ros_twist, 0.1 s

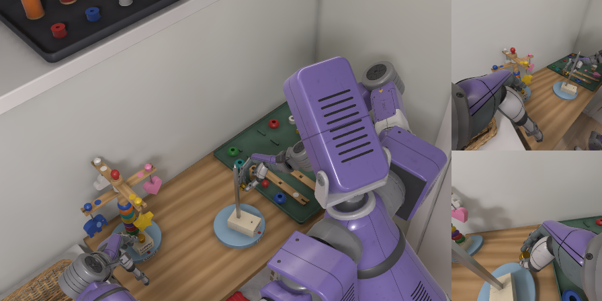R 453 -110 105, 24 64 -73, 92 -38 -4, 14, tips 14 31 124, 24 59 125, 6 62 125, -10 43 56. L 423 323 267, -25 -43 -87, -87 50 0, 96, tips 15 12 123, 21 -106 124, 4 -106 125, -13 -107 122. Base. Camera -219 680 1344, 47 -50 -72, -77 -63 -6

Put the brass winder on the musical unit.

right_twist: {linear: {x: -0.074, y: 0.059, z: -0.022}, angular: {x: -0.57, y: 0.25, z: -0.29}}
right_gripper: {position: 0.000}
right_thumb: {thumb_x: 0.000, thumb_y: 0.000, thumb_z: 0.000}
right_index: {index_x: 0.000, index_y: 0.000, index_z: 0.000}
right_middle: {middle_x: 0.000, middle_y: 0.000, middle_z: 0.000}
right_ring: {ring_x: 0.000, ring_y: 0.000, ring_z: 0.000}
left_twist: {linear: {x: 0.000, y: 0.000, z: 0.000}, angular: {x: 0.00, y: 0.00, z: 0.00}}
left_gripper: {position: 0.096}
left_thumb: {thumb_x: 0.000, thumb_y: 0.000, thumb_z: 0.000}
left_index: {index_x: 0.000, index_y: 0.000, index_z: 0.000}
left_middle: {middle_x: 0.000, middle_y: 0.000, middle_z: 0.000}
left_ring: {ring_x: 0.000, ring_y: 0.000, ring_z: 0.000}
cmd_vel: {linear: {x: 0.000, y: 0.000}, angular: {z: 0.00}}
